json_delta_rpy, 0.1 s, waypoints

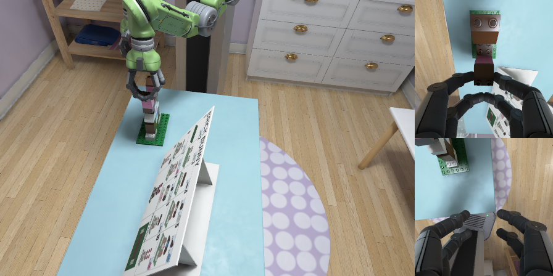R 396 -18 899, 0 0 -100, 28 -96 0, 44, tips 18 -30 147, 18 30 147, -18 30 146, -18 -30 146. L 590 151 925, 19 8 -98, -38 93 0, 25, tips 18 20 145, 18 -21 146, -18 -4 141, -18 5 141. Base. Camera 1116 583 1498, -61 -25 -75, -45 89 7

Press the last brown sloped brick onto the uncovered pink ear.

{"right": {"position": {"x": -37.6, "y": -22.3, "z": -49.3}, "rotation": {"roll": 0.0, "pitch": 0.1, "yaw": 0.0}, "grip": 0.48, "thumb": {"thumb_x": 0.0, "thumb_y": -7.3, "thumb_z": 0.0}, "index": {"index_x": 0.0, "index_y": 7.9, "index_z": 0.0}, "middle": {"middle_x": 0.0, "middle_y": 8.0, "middle_z": 0.0}, "ring": {"ring_x": 0.0, "ring_y": -8.0, "ring_z": 0.0}}, "left": {"position": {"x": 0.3, "y": 0.7, "z": -0.8}, "rotation": {"roll": 0.1, "pitch": 0.0, "yaw": 0.0}, "grip": 0.24, "thumb": {"thumb_x": 0.0, "thumb_y": 3.5, "thumb_z": 0.2}, "index": {"index_x": 0.0, "index_y": -1.6, "index_z": 0.2}, "middle": {"middle_x": 0.0, "middle_y": -2.7, "middle_z": 0.4}, "ring": {"ring_x": 0.0, "ring_y": 1.7, "ring_z": 0.4}}, "base": {"forward": 0.2, "left": -0.1, "turn_left": 0.0}}
